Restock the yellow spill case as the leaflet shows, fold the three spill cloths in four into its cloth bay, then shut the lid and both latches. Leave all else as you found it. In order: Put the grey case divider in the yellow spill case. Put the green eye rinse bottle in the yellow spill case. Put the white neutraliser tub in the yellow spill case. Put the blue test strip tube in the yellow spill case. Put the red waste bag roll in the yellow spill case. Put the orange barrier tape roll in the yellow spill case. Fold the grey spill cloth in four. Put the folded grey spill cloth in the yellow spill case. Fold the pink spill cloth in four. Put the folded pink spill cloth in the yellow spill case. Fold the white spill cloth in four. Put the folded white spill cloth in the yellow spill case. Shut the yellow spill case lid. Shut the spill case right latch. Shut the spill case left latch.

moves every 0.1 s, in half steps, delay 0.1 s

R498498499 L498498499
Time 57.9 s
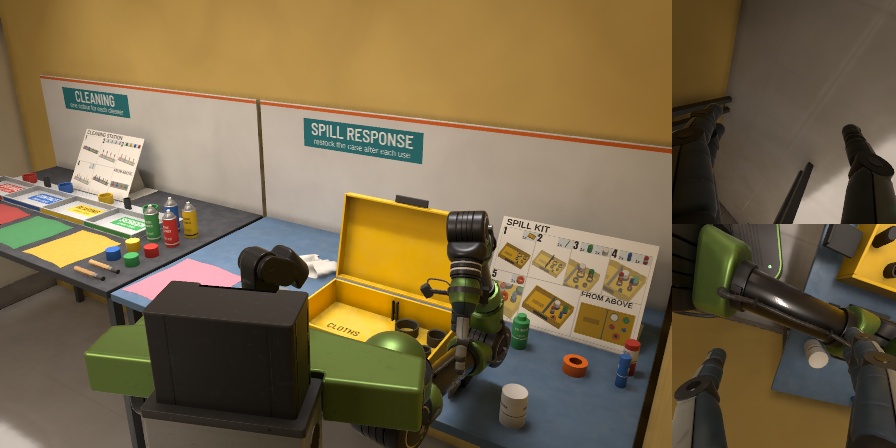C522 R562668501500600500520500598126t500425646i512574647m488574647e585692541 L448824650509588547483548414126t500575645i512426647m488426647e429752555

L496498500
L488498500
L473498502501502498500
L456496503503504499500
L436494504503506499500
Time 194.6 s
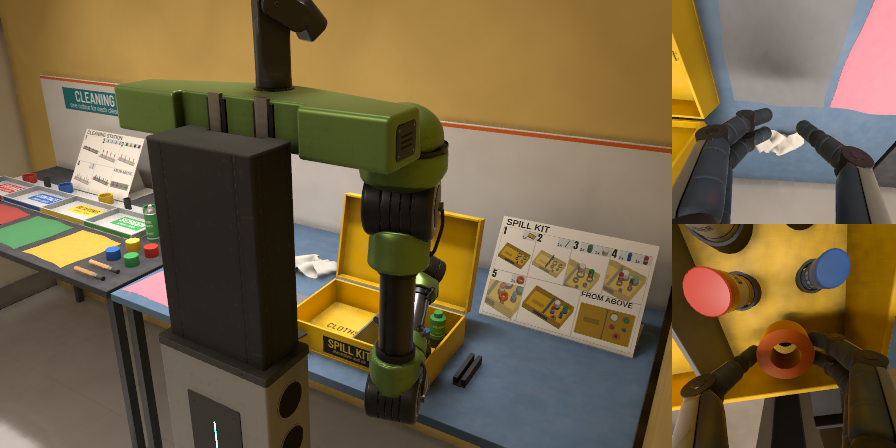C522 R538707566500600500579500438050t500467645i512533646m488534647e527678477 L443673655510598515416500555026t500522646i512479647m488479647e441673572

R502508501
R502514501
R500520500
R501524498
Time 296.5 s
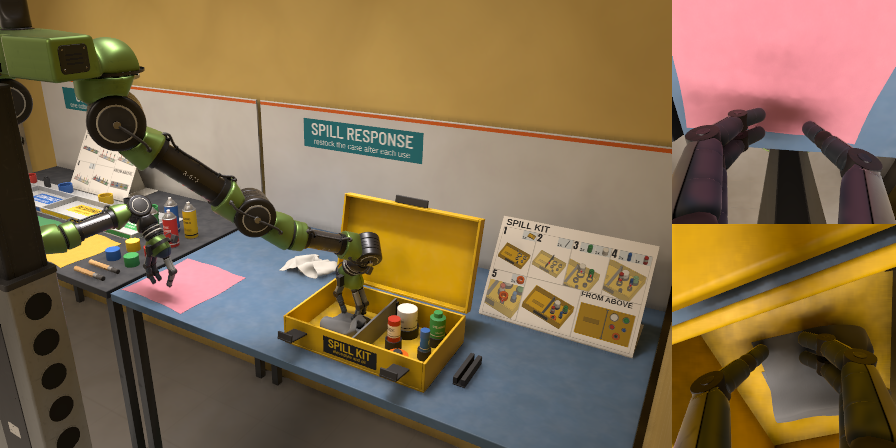C522 R510722626501600501569500428032t500474646i512524646m488524645e449627586 L363714665500600500584500445040t500529645i512472646m488472647e285658617

Ri500501500m500502502
hold
Ri500502501
Rt500505500i500497501m500499502
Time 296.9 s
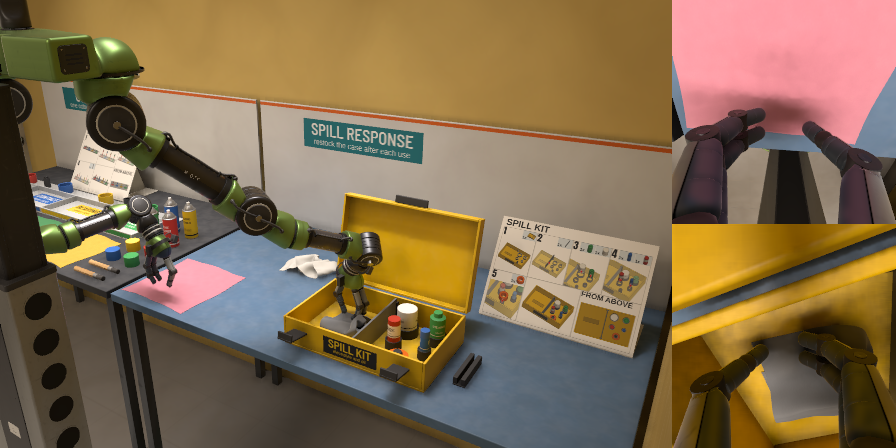C522 R510722626501600501569500428032t500474646i512524646m488523646e450627587 L363714665500600500584500445040t500529645i512472646m488472647e285658617

Ri500496501m500497502
Rt500506500i500495500m500497501
Rt500506500i500494500m500496501
Rt500506500i500494500m500502501
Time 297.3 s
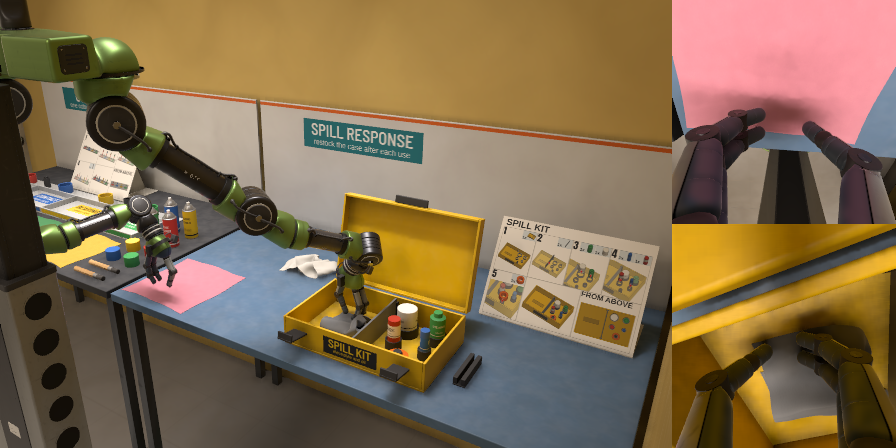C522 R511722626501600501569500428024t500480646i512521647m488521646e450627587 L363714665500600500584500445040t500529645i512472646m488472647e285658617

Rt500506500i500494500m500502501
Rt500506500i500494500
Rt500506500i500498500
Rt500506500i500498499
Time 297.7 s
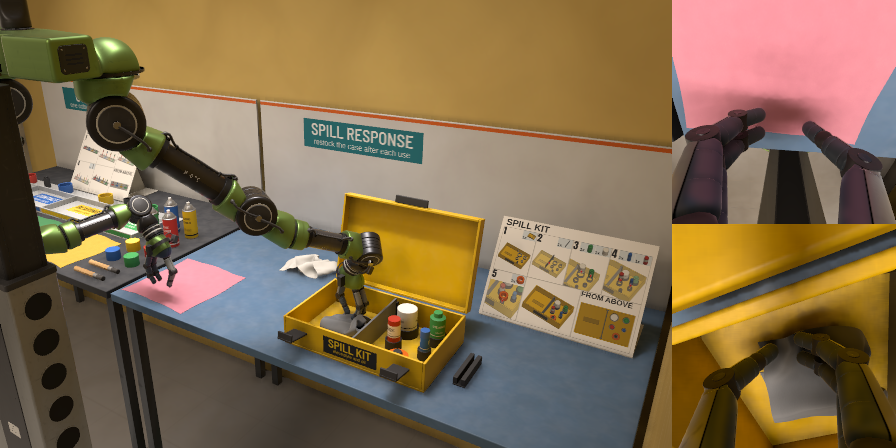C522 R511722626501600501569500428016t500487646i512520647m488521646e450627587 L363714665500600500584500445040t500529645i512472646m488472647e285658617

Rt500506500
Rt500506500
Rt500507500i500499500
Rt500507499m500501501
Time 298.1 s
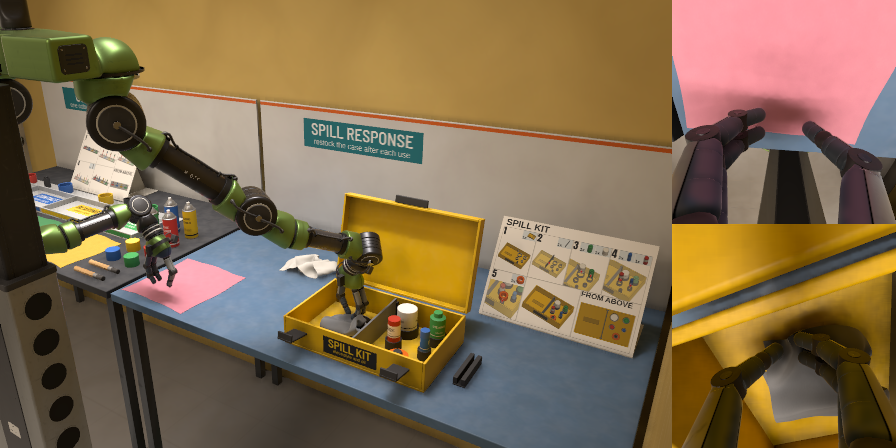C522 R510721627501600501570500428012t500492647i512519647m488523646e450627587 L363714665500600500584500446040t500529645i512472646m488472647e285658617

Rt500504499i500499500
Rt500510495i500492498m500493499
Rt500516491i500486495m500487497
Rt500519488i500483494m500483496
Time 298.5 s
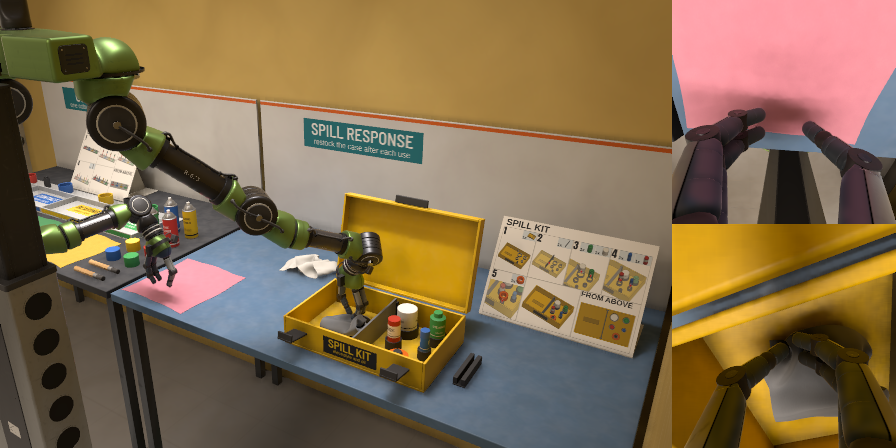C522 R511722626501600501569500428000t500501643i512515646m488521645e450627587 L363714665500600500584500445040t500529645i512472646m488472647e285658617

hold
hold
hold
R488500500502502501500t500513492
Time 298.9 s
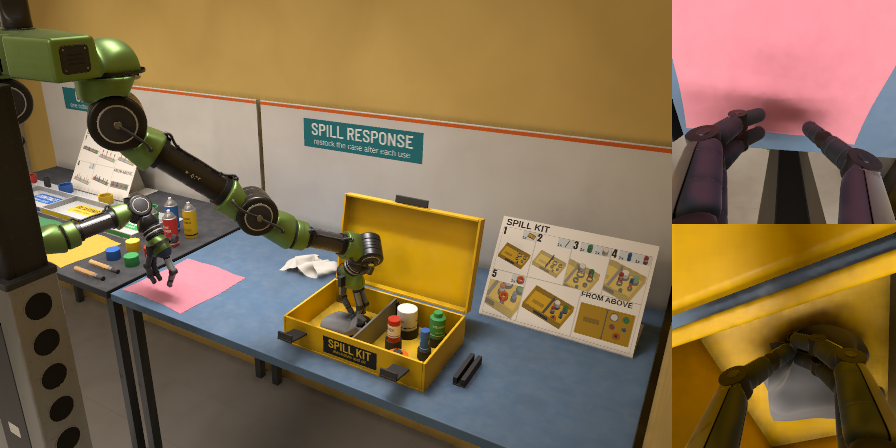C522 R511722626501600501570500428000t500502642i512515645m488517645e450627586 L364714665500600500584500445040t500529645i512472646m488472647e285658617

R488496500
R488486497501504503500
R489476495499506502500
R490468494499506502500t500514492i500486494m500489496
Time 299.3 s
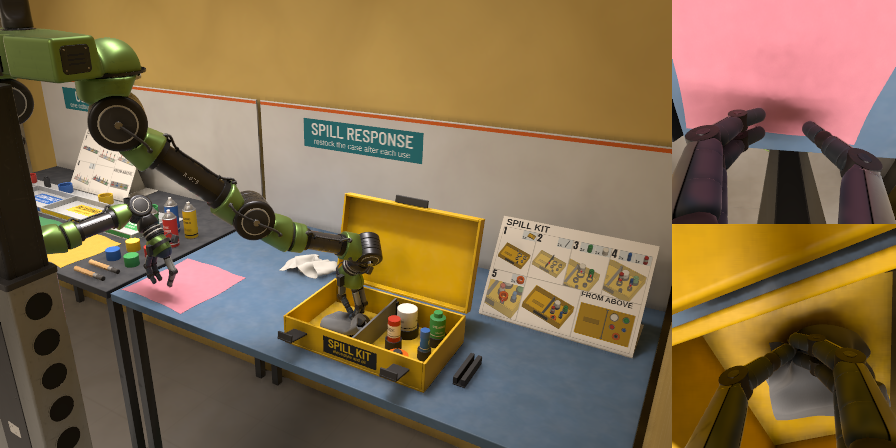C522 R510721626500600501568501427000t500502642i512514646m488516645e447630585 L364714665500600500584500446040t500529645i512472646m488472647e284658617

R493464493500506500500
R493464493500506500500
R493466493500506500500i500486495
R494464494499506502500
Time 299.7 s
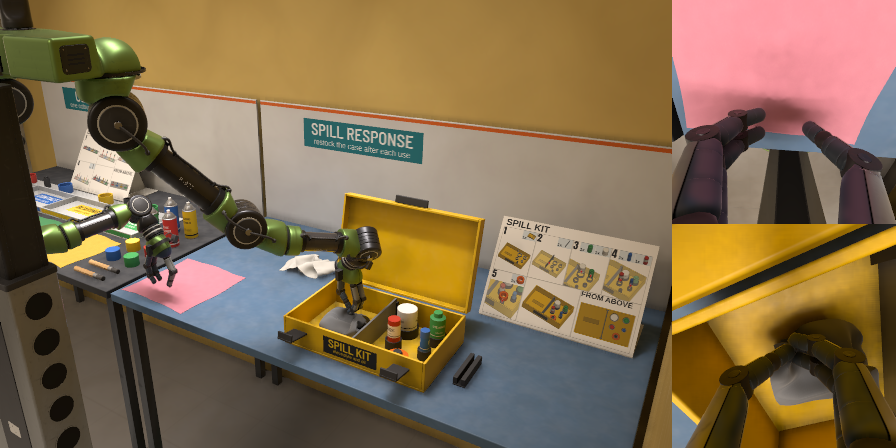C522 R509715625501600501566501425000t500503642i512514646m488516645e442635583 L363714665500600500584500446040t500529645i512472646m488472647e284658616

R494466494499506502500
R496468495499506502500i500485494
R496476495
R495484497498504499500m500489496
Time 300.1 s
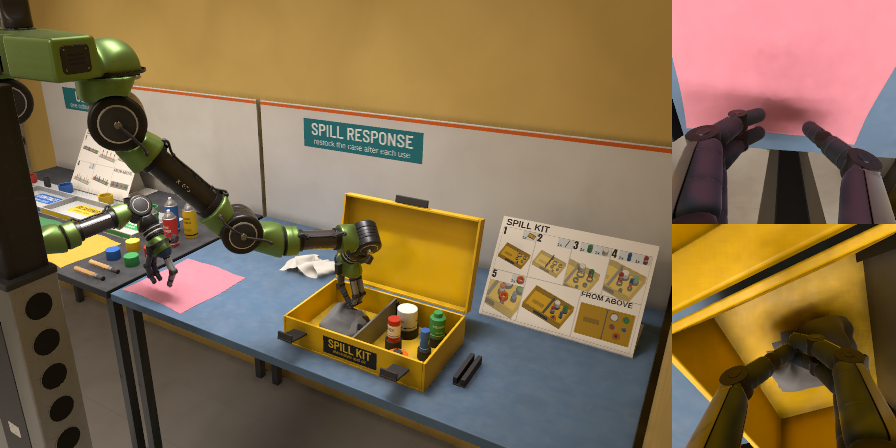C522 R509711625500600501564501423000t500503642i512514646m488516645e440637582 L364714665500600500584500446040t500529645i512472646m488472647e284658617

hold
hold
R497496501500500500500
hold
hold
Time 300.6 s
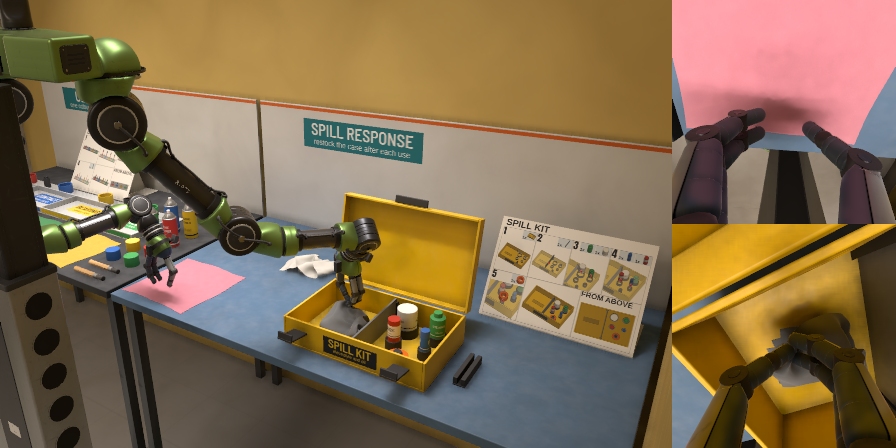C522 R508710625500600500563500422000t500503642i512514646m488516645e440638582 L364714665500600500584500446040t500529645i512472646m488472647e284658617

hold
R497492498 L498494499
R497480498e502480501 L498482499e502482501
R497462498e502462501 L498462499e502464501
R498442499e502446501 L497444501e502448501
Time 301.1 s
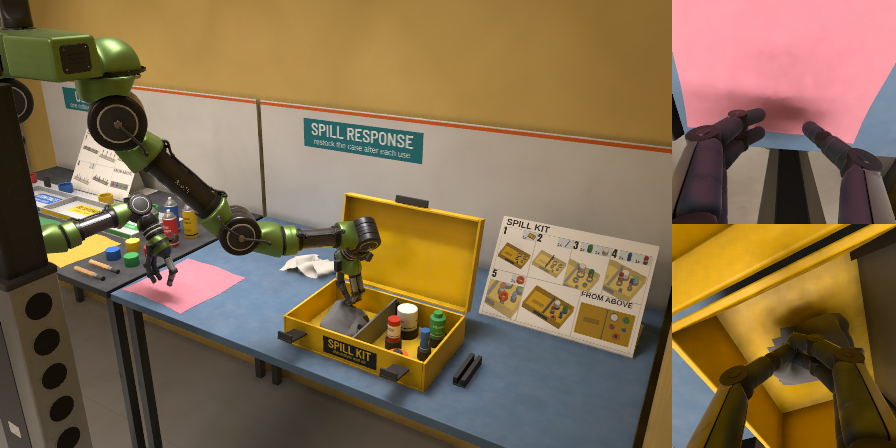C522 R508708624500600500563500422000t500503642i512514646m488516645e439636582 L364711665500600500584500446040t500529645i512472646m488472647e284656617

R498430499e500442500 L496432500e502442501
R497428501e500442500 L496432500e502442501
R496434500e502442501 L498436499e502442501
R496440500e502440501 L498440499e502442501
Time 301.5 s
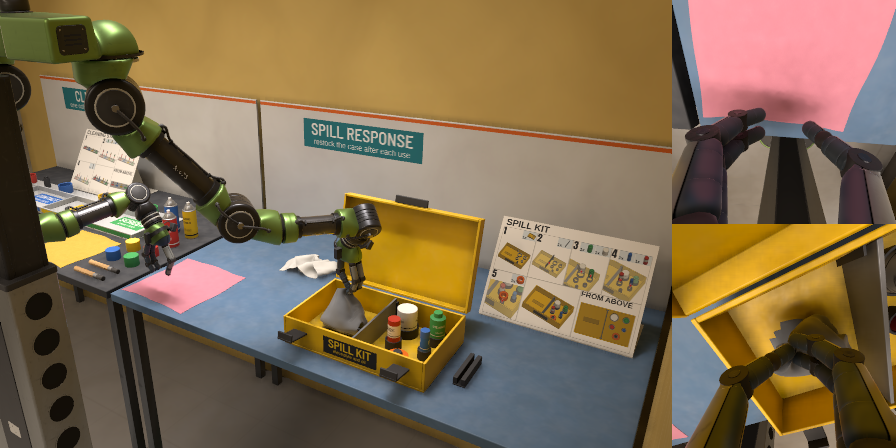C522 R509697624500600500563500422000t500503642i512514646m488516645e439627582 L363701665500600500584500446040t500529645i512472646m488472647e284647616

R496440500e502440501 L498440499e502442501
R498440499e502440501 L497442501e502442501
R498442499e503440502 L497444501e502442501
R498452499e505438503 L497454501e502442501
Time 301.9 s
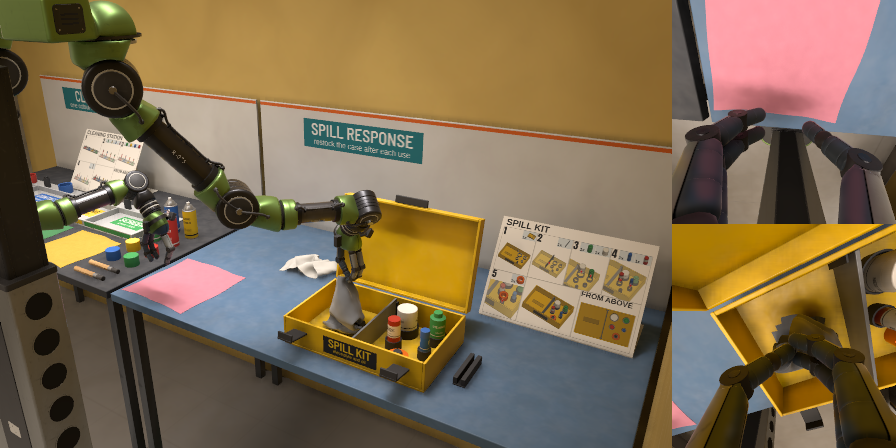C522 R508689624500600500563500422000t500503642i512514646m488516645e439618582 L364692665500600500584500445040t500529645i512472646m488472647e284638617

Re505454503 Le502458501
hold
hold
hold
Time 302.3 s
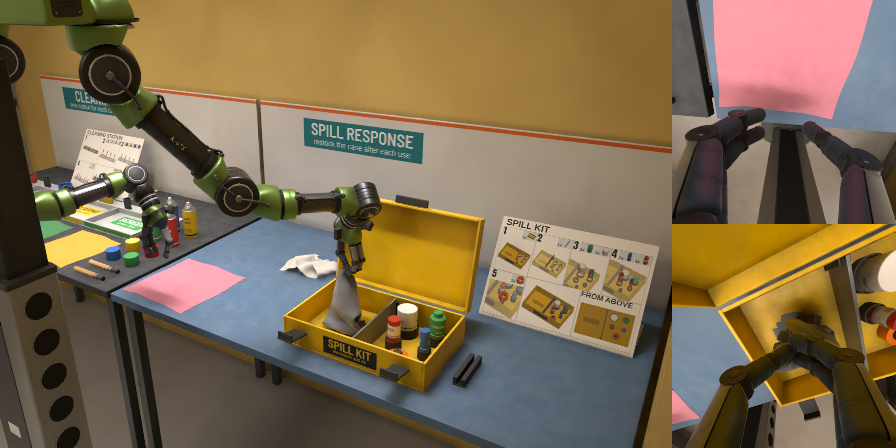C522 R509685624500600500563500422000t500503642i512514646m488516645e440613582 L364689665500600500584500446040t500529645i512472646m488472647e285633617

hold
R496496500 L497498498
R496494500
R495490497501502498500 L497498498
R494482494504504498500
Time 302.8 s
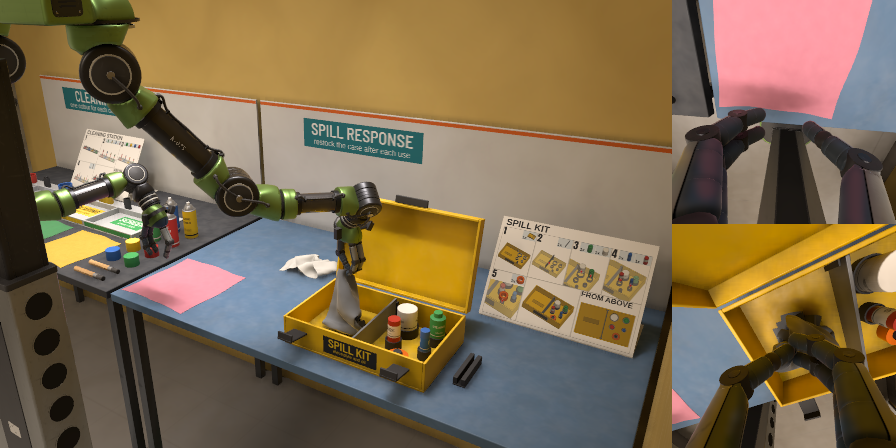C522 R508685624500600500563500422000t500503642i512514646m488516645e439613582 L364689665500600500584500446040t500529645i512472646m488472647e284633616

R492472490508506495500
R490462489510508495500
R486448484514510492500
R484436480518512490500
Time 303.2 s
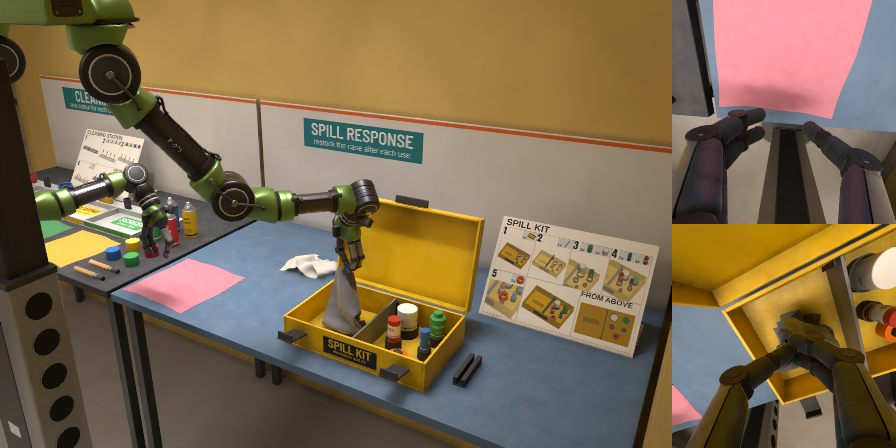C522 R508681623502600504560502420000t500503642i512514646m488516645e435617579 L364689665500600500584500445040t500529645i512472646m488472647e284633616

R482426477521516489500
R483418475524518489500
R480414476524518489500
R482412477525516487500
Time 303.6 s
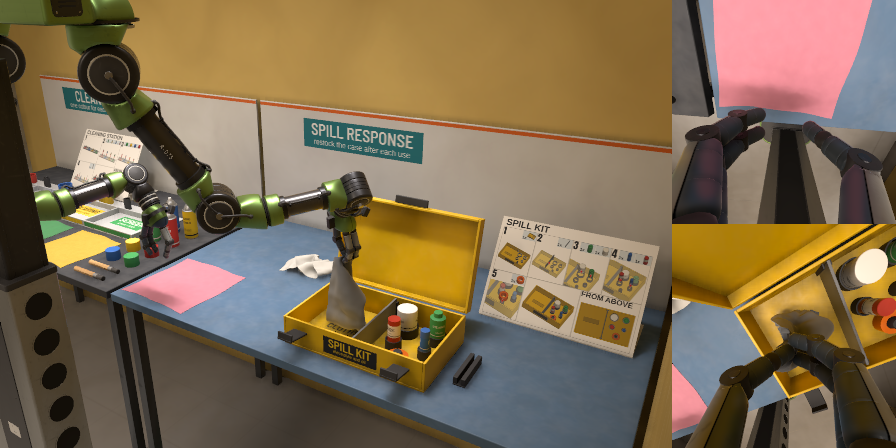C522 R506670620508599515554508416000t500503642i512514646m488516645e426623574 L364689665500600500584500446040t500529645i512472646m488472647e284633617

R482412479525514487500
R484412480525514487500
R484412485524512489500
R485412486524510489500
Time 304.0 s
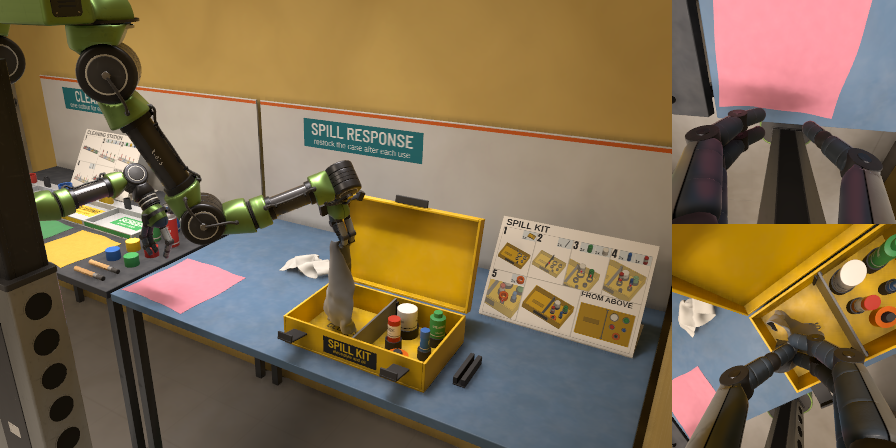C522 R504657617517595526548515414000t500503642i512514646m488516645e420626570 L364689665500600500584500446040t500529645i512472646m488472647e285633617

R485412490524506489500
R486410491524506489500
R485410493524504489500
R485410493524504489500
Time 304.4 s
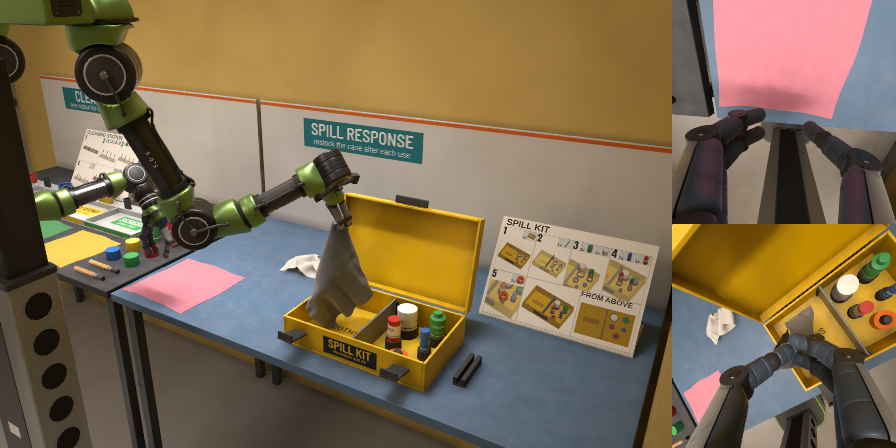C522 R502643616524590537546523414000t500503642i512514646m488516645e417627567 L364689665500600500584500446040t500529645i512472646m488472647e285633617

R485410493525504487500
R485412493523504486500
R483414494522504488500
R478420498521504489500
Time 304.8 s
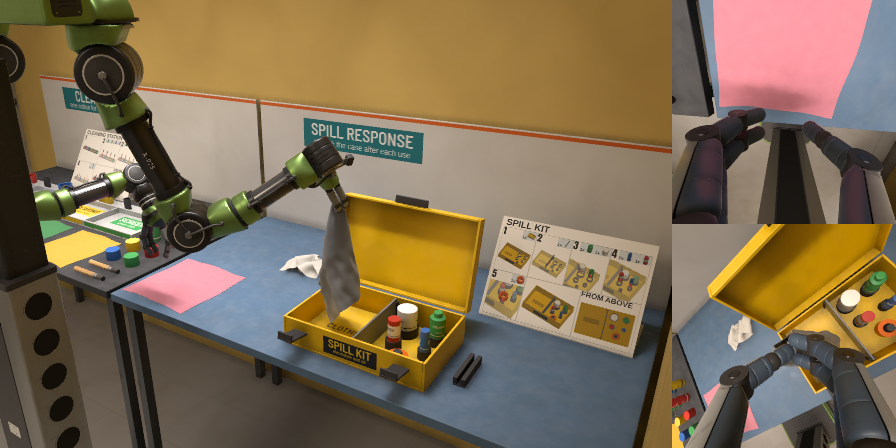C522 R501629615531583547545531416000t500503642i512513646m488516645e415628565 L364689665500600500584500446040t500529645i512472646m488472647e285633617

R469428504518502490500
R460440510515502491500
R449450517510500492500
R438464523506498494500
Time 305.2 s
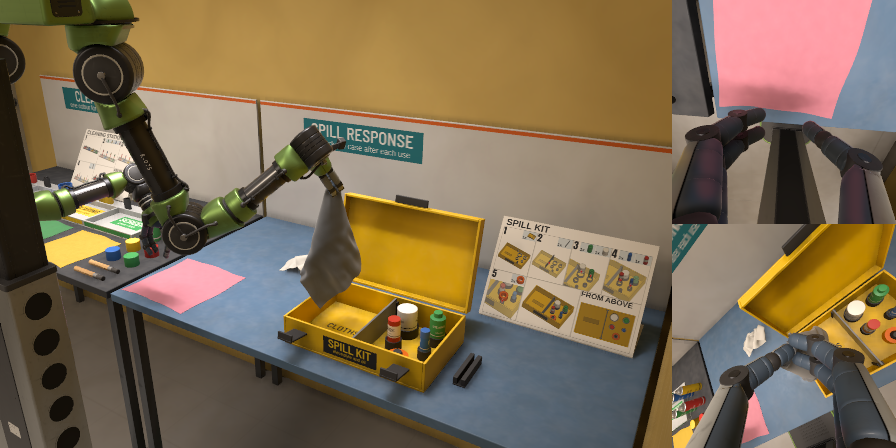C522 R497618616536576554546536419000t500503642i512513646m488516645e412629565 L364689665500600500584500446040t500529645i512472646m488472647e285633617

R428472528503496495500
R420480533500494496500
R417484535499494494500
R417488535498494496500
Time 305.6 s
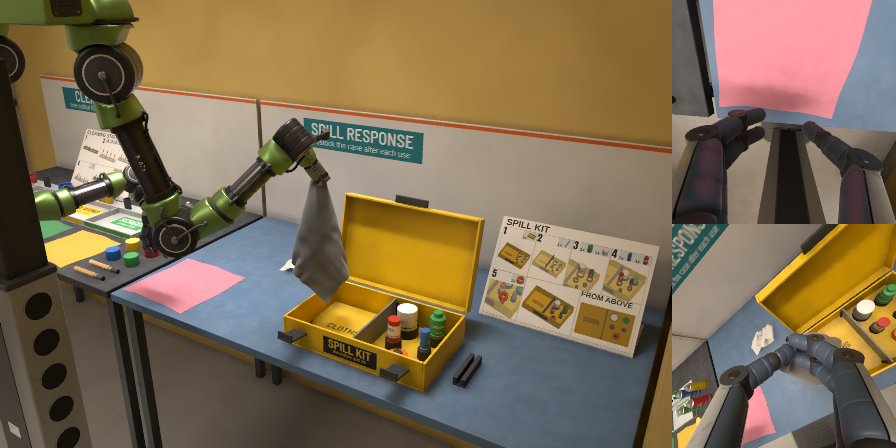C522 R486614621537574556548536420000t500503642i512513646m488516645e405631565 L364689665500600500584500446040t500529645i512472646m488472647e285633617

R417492535498494496500
R417496535498494496500
R417500535495492497500
R418506536495492497500
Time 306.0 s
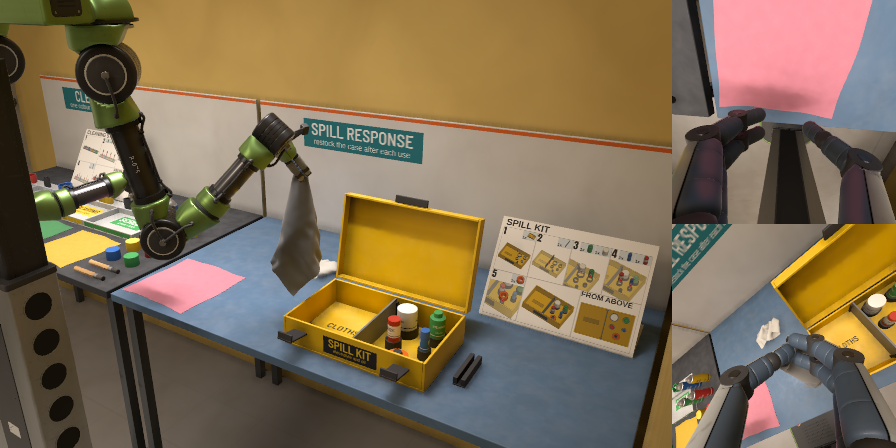C522 R474613626537574556552534421000t500503642i512513646m488516645e397633565 L364689665500600500584500446040t500529645i512472646m488472647e285633617

R419510539493492496500
R419516539493492496500
R420518537493490496500
R420520537493490496500
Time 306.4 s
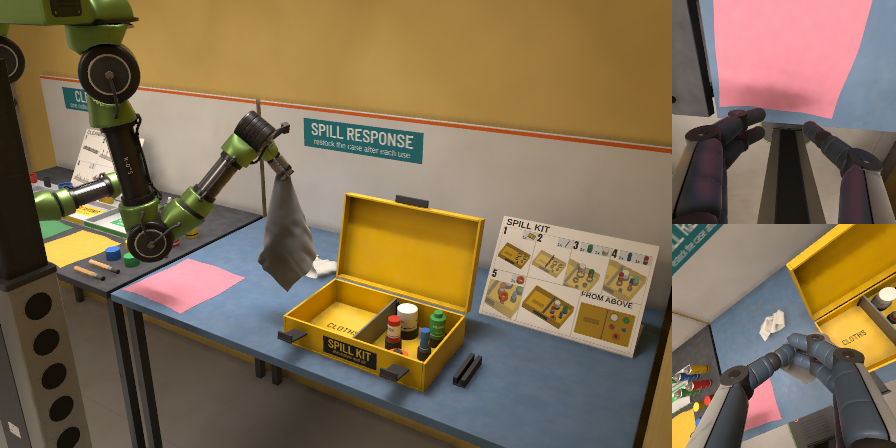C522 R462615632536576554555529422000t500503642i512513646m488516645e388634564 L364689665500600500584500446040t500529645i512472646m488472647e285633617

R420522537492490497500
R423522536492490497500
R427520534492490497500
R433520531493492496500
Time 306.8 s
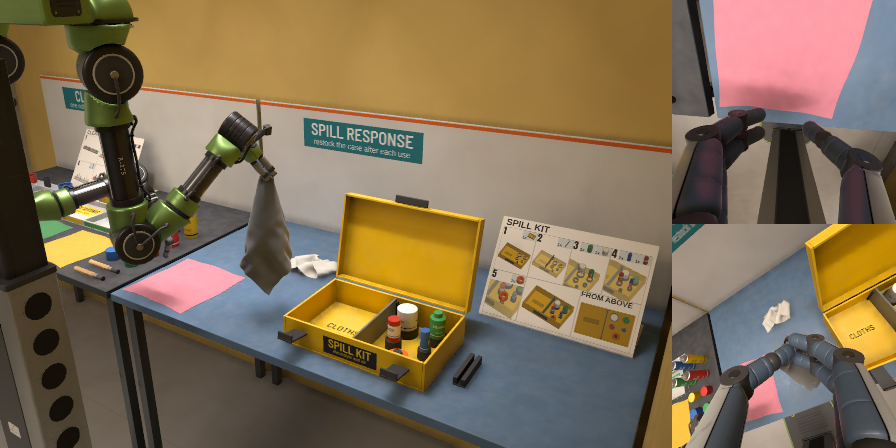C522 R449619638535577553560525424000t500503642i512513646m488516645e382634561 L363689665500600500584500446040t500529645i512472646m488472647e285633617

R442516528495492497500
R454512521497494498500
R467508515
R477506509498498499500
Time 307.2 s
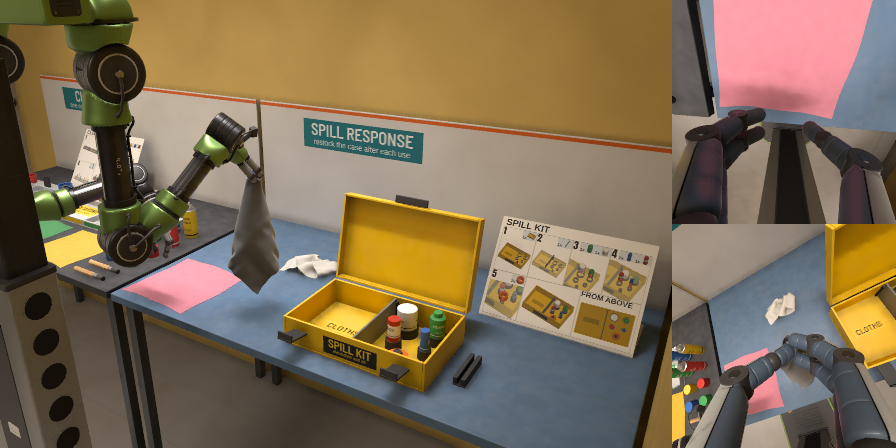C522 R441621643534578552563522426000t500503642i512513646m488516645e379633558 L363689665500600500584500446040t500529645i512472646m488472647e285633617

hold
R493500500500498500500
hold
hold
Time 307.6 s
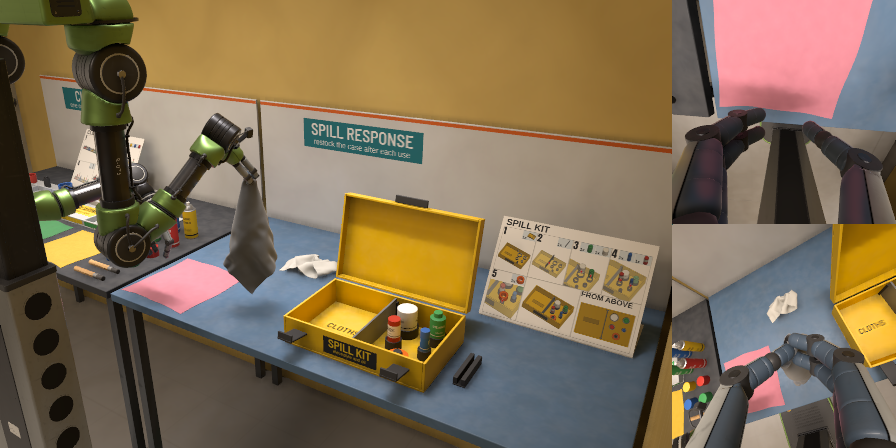C522 R439622644534579552564521426000t500503642i512513646m488516645e378633558 L363689665500600500584500446040t500529645i512472646m488472647e285633617

hold
hold
hold
hold
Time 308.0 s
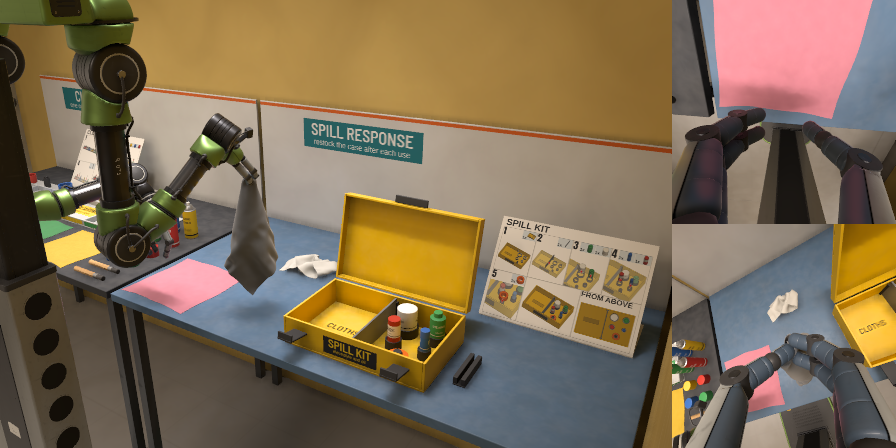C522 R439622644533579552564521426000t500503642i512513646m488516645e378633558 L363689665500600500584500446040t500529645i512472646m488472647e285633617

hold
hold
hold
hold
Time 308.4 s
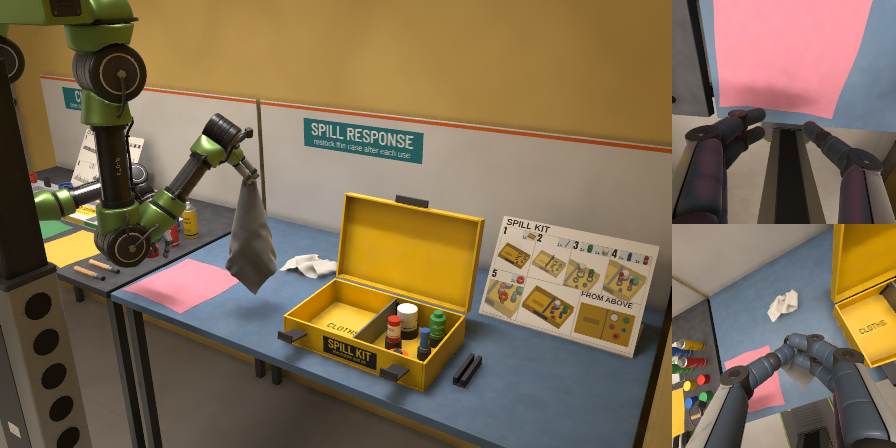C522 R439622644533579552564521426000t500503642i512513646m488516645e378633558 L363689665500600500584500446040t500529645i512472646m488472647e285633617

hold
hold
hold
hold
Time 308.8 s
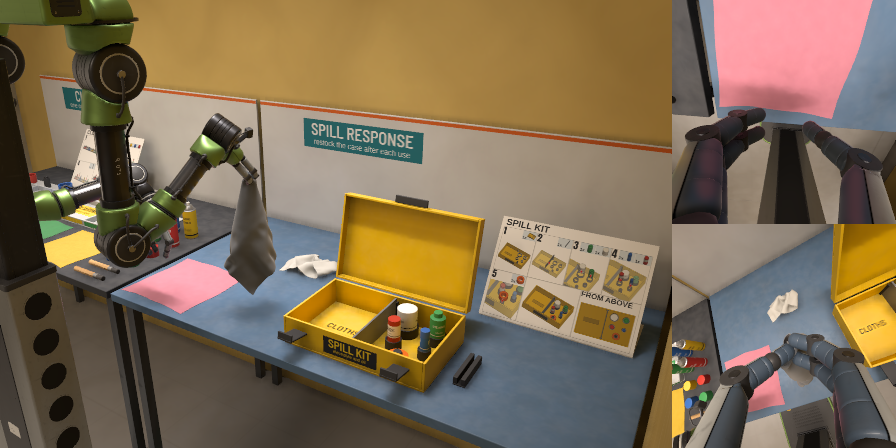C522 R439622644533579552564521426000t500503642i512513646m488516645e378633558 L363689665500600500584500446040t500529645i512472646m488472647e285633617

hold
hold
hold
hold
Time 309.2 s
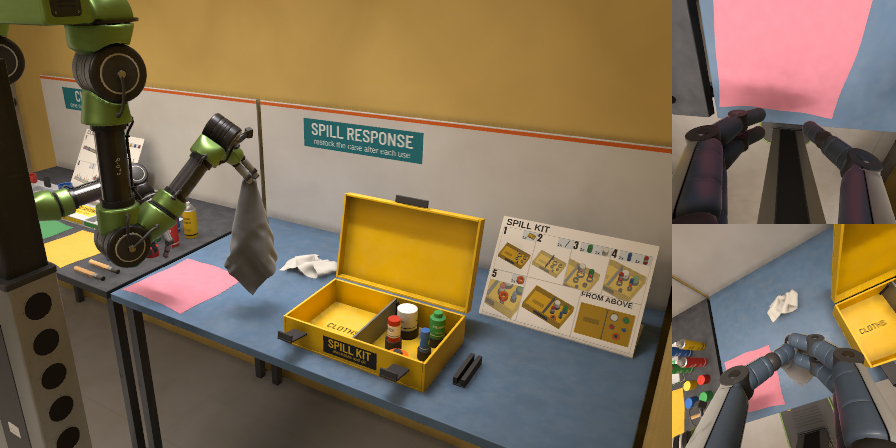C522 R439622644533579552564521426000t500503642i512513646m488516645e378633558 L363689665500600500584500446040t500529645i512472646m488472647e285633617

hold
hold
hold
hold
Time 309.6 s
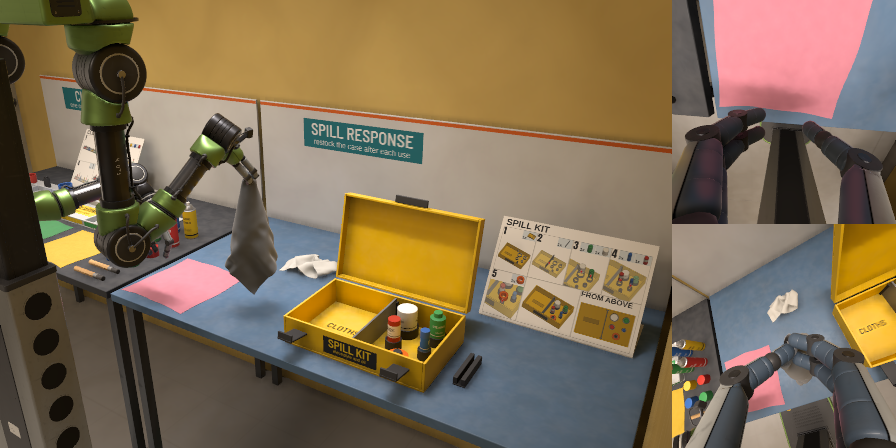C522 R439622644533579552564521426000t500503642i512513646m488516645e378633558 L363689665500600500584500446040t500529645i512472646m488472647e285633617

hold
hold
hold
hold
R499498502500502500500
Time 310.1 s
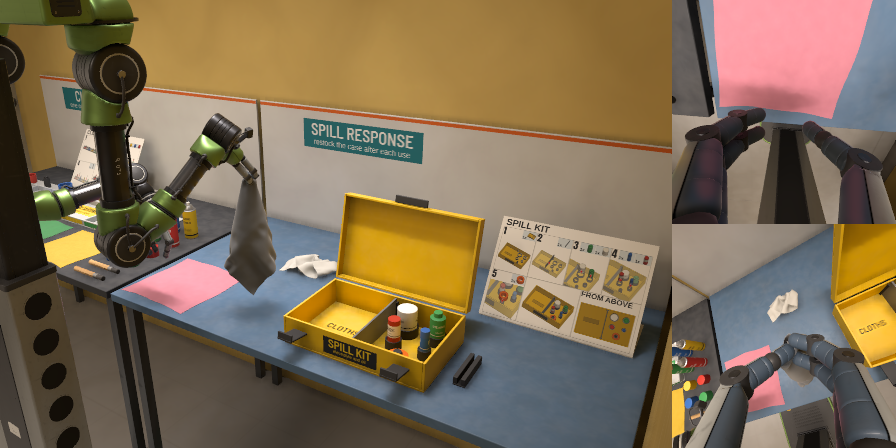C522 R439622644533579552564521426000t500503642i512513646m488516645e378633558 L363689665500600500584500446040t500529645i512472646m488472647e285633617

R502498508501504503500
R505498518501508506500
R510498525502512508500
R514496537503516511500
